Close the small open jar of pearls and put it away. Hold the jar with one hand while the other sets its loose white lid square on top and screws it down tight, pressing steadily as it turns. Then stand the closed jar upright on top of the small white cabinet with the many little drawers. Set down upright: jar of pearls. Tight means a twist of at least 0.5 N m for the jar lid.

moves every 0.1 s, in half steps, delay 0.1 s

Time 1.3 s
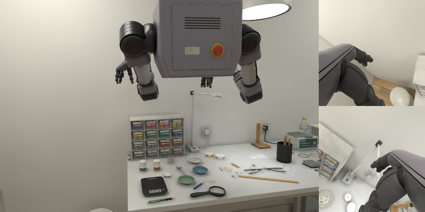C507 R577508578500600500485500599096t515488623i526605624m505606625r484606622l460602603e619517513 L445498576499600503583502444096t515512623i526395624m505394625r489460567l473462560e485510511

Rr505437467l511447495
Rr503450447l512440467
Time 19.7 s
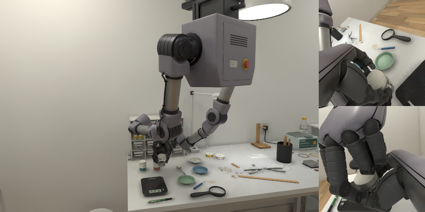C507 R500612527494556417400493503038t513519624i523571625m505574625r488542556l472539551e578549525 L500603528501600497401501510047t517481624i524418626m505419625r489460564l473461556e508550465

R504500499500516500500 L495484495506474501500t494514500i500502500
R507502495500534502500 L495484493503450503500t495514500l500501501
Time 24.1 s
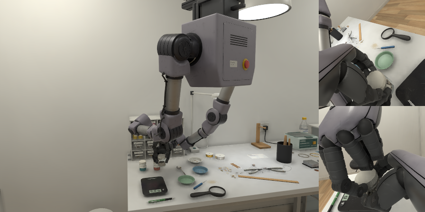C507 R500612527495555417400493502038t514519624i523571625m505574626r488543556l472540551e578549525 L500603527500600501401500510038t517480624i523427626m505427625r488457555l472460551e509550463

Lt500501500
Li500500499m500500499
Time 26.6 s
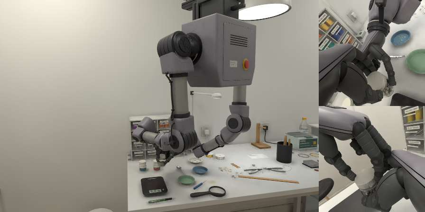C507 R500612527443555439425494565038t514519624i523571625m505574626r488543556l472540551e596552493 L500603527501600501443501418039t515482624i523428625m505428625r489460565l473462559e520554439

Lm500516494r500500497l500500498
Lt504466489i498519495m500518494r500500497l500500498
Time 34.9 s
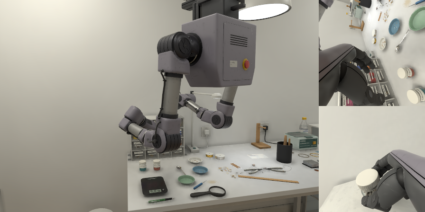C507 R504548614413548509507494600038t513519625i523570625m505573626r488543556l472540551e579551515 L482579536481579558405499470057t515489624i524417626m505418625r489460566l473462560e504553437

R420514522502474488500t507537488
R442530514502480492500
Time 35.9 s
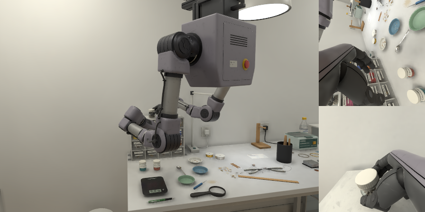C507 R484558619417555491485493599038t516518625i523570625m505573626r488543556l472540551e569545529 L482579536481579558405499470057t515489624i524417626m505418625r489460566l473462560e504553437

Rt502536489i499483495m500483494
Rt501518496i499492498m500492497
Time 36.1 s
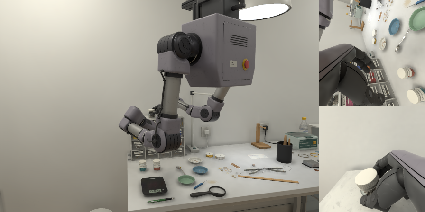C507 R484558619417556491485493599038t516518625i523570625m505572626r488543556l472540551e569545529 L482580536481579558405499470057t515489624i524417626m505418625r489460566l473462560e504553437

R500502498t501500500i500501500m500500501
Rt500499500m500501500
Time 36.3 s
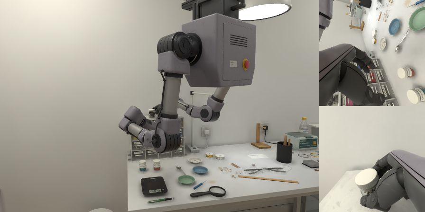C507 R484558619417556491485493599039t515518625i523571625m505573625r488543556l472540551e569545529 L482580536481579558405499470057t515489624i524417626m505418625r489460566l473462560e504553437

hold
Rt500500499i500501500m500500499
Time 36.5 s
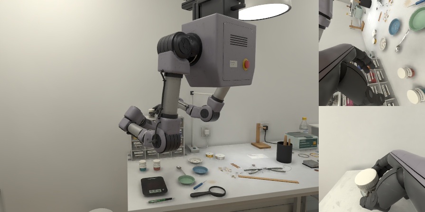C507 R484558619417556491485493599042t516516625i523572625m505574626r488543556l472540551e569545529 L482580536481579558405499470057t515489624i524417626m505418625r489460566l473462560e504553437

Rt500499500m500501500
R500500500t500496500i500505500m500505500r500499501l500500501
Rt500494500i501508500m500509500r500498505l500499504
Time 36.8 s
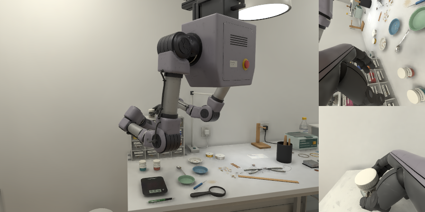C507 R484559619417556491485493599044t516515625i523573626m505575626r488543556l472540551e569545529 L482580536481579558405499470057t515489624i524417626m505418625r489460566l473462560e504553437

Rt500494500i501510500m500510500r500497507l500499504
Rt500494500i501509500m500508500r500498507l500499505
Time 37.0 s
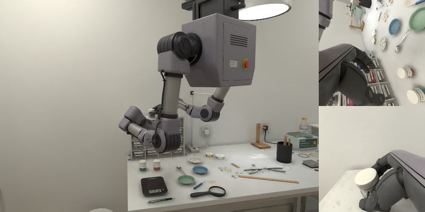C507 R484559619417556491485493599054t516511625i523579626m505581626r488542559l472539554e569545529 L482580536481579558405499470057t515489624i524417626m505418625r489460566l473462560e504553437

Rm500504500r500499505l500499504
Rt500498500m500501500l500499503
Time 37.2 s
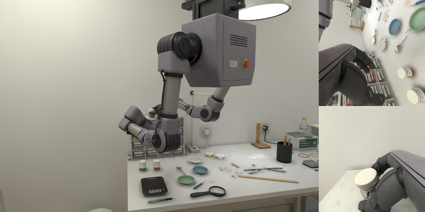C507 R484559619417556491485493599063t515508625i524584626m505586626r489540564l473539556e569545529 L482580536481579558405499470057t515489624i524417626m505418625r489460566l473462560e504553437

Rr500500502l500499502
hold
R510496502t500501500
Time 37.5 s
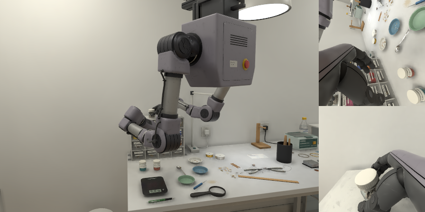C507 R484558619417556491485493599065t515507625i524586626m505587626r489540565l473538559e569545529 L482580536481579558405499470057t515489624i524417626m505418625r489460566l473462560e504553437

R526492503
R545484508
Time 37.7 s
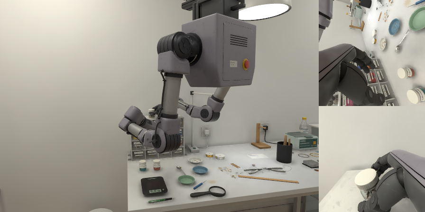C507 R484558619417556491485493599065t515507625i524586626m505587626r489540566l473538559e569545529 L481579536481579558405499470057t515489624i524417626m505418625r489460566l473462560e504553437

R563472509
R571464511
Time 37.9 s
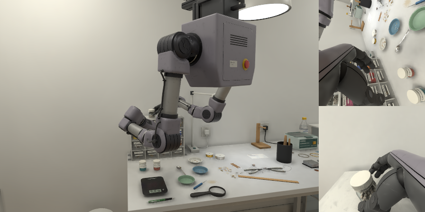C507 R489557619417556491485493599064t515507625i524586626m505587626r489540566l473538559e573546530 L482580536481579558405499470057t515489624i524417626m505418625r489460566l473462560e504553437

R571458511
R561462509
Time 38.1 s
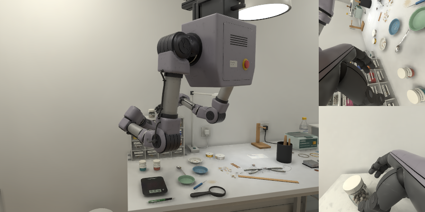C507 R497553621417556491485493599064t515507625i524586626m505587626r489540566l473538559e579548531 L482580536481579558405499470057t515489624i524417626m505418625r489460566l473462560e504553437

R545470508
R530482504
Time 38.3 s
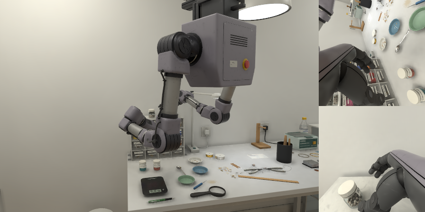C507 R504548622417556491485493599064t515507625i524586626m505587626r489540566l473538559e585549533 L482580536481579558405499470057t515489624i524417626m505418625r489460566l473462560e504553437

R512490502
hold
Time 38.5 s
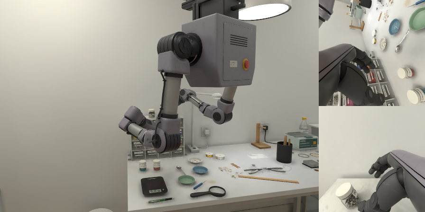C507 R507546622417556491485493599064t515507625i524586626m505587626r489540566l473538559e589549534 L482580536481579558405499470057t515489624i524417626m505418625r489460566l473462560e504553437

hold
hold
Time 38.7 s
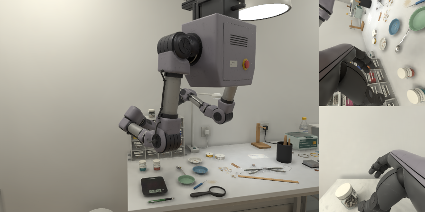C507 R507546622417556491485493599064t515507625i524586626m505587626r489540566l473538559e589549535 L482580536481579558405499470057t515489624i524417626m505418625r489460566l473462560e504553437

hold
hold
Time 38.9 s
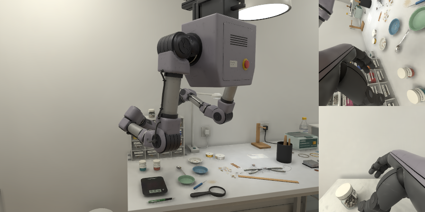C507 R507546622417556491485493599064t515507625i524586626m505587626r489540566l473538559e589549535 L482580536481579558405499470057t515489624i524417626m505418625r489460566l473462560e504553437

hold
hold
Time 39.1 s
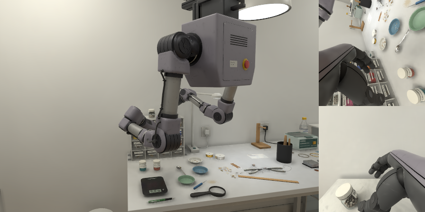C507 R507546622417556491485493599064t515507625i524586626m505587626r489540566l473538559e589549535 L482580536481579558405499470057t515489624i524417626m505418625r489460566l473462560e504553437

hold
hold
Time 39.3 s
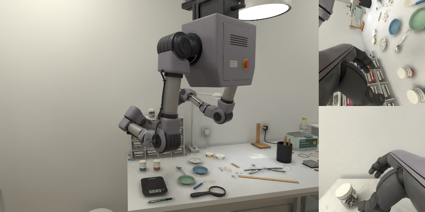C507 R507546622417556491485493599064t515507625i524586626m505587626r489540566l473538559e589549535 L482580536481579558405499470057t515489624i524417626m505418625r489460566l473462560e504553437

hold
hold
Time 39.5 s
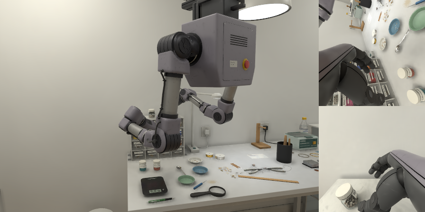C507 R507546622417556491485493599064t515507625i524586626m505587626r489540566l473538559e589549535 L482580536481579558405499470057t515489624i524417626m505418625r489460566l473462560e504553437

done
